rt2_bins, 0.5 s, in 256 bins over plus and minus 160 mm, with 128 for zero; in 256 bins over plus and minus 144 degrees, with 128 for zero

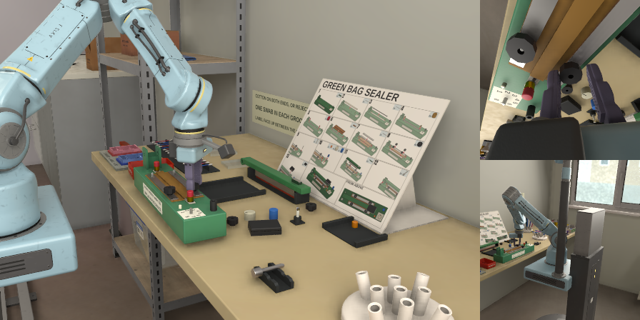R 434 -62 80, 0 0 -100, 71 70 0, 29. Base. Camera 79 -977 417, 44 85 -28, 89 -46 0

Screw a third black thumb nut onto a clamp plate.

0 135 119 145 128 128 137 142 128 128 128
